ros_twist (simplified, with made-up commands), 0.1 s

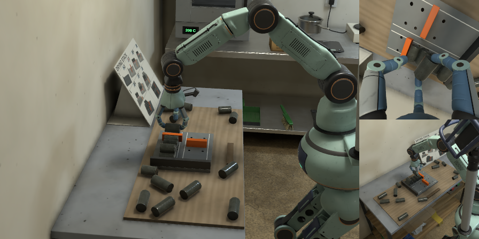R 557 27 137, -2 -16 -99, 9 98 -16, 58, tips 0 -35 145, 34 17 146, -33 17 146. Base. Camera 373 1714 993, 9 -89 -44, -99 -10 2

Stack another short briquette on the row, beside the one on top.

twist: {linear: {x: 0.031, y: 0.103, z: -0.020}, angular: {x: 0.00, y: -0.01, z: 0.28}}
gripper: {position: 0.042}
thumb: {thumb_x: 0.000, thumb_y: 0.000, thumb_z: 0.000}
index: {index_x: 0.000, index_y: 0.000, index_z: 0.000}
middle: {middle_x: 0.000, middle_y: 0.000, middle_z: 0.000}
cmd_vel: {linear: {x: 0.000, y: 0.000}, angular: {z: 0.00}}
